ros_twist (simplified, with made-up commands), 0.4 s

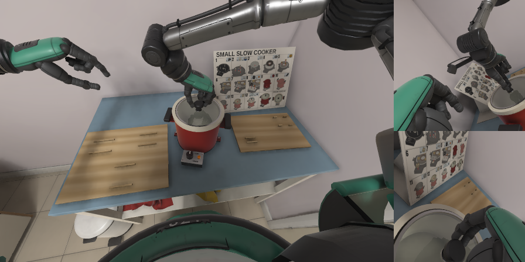R 459 -78 212, 0 0 -100, 19 -98 0, 29, tips 17 25 124, 24 69 125, 6 68 125, -10 43 56, -22 42 51. L 459 189 325, 21 -55 -81, -27 76 -59, 17, tips 15 -25 124, 15 -69 125, 7 -44 74, -10 -40 66, -22 -39 59. Base. Head -9 48. Camera 103 -12 514, 61 -10 -79, -16 -99 1

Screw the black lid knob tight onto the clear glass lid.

right_twist: {linear: {x: 0.009, y: 0.007, z: 0.001}, angular: {x: 0.00, y: 0.00, z: 0.09}}
right_gripper: {position: 0.032}
right_thumb: {thumb_x: 0.002, thumb_y: -0.046, thumb_z: 0.011}
right_index: {index_x: 0.004, index_y: 0.029, index_z: 0.007}
right_middle: {middle_x: 0.000, middle_y: 0.019, middle_z: 0.006}
right_ring: {ring_x: 0.000, ring_y: 0.000, ring_z: 0.000}
right_little: {little_x: 0.000, little_y: 0.000, little_z: 0.000}
left_twist: {linear: {x: 0.000, y: 0.000, z: 0.000}, angular: {x: 0.00, y: 0.00, z: 0.00}}
left_gripper: {position: 0.016}
left_thumb: {thumb_x: 0.000, thumb_y: 0.000, thumb_z: 0.000}
left_index: {index_x: 0.000, index_y: 0.000, index_z: 0.000}
left_middle: {middle_x: 0.000, middle_y: 0.000, middle_z: 0.000}
left_ring: {ring_x: 0.000, ring_y: 0.000, ring_z: 0.000}
left_little: {little_x: 0.000, little_y: 0.000, little_z: 0.000}
cmd_vel: {linear: {x: 0.000, y: 0.000}, angular: {z: 0.000}}
head: {pan: 0.00, tilt: 0.00}
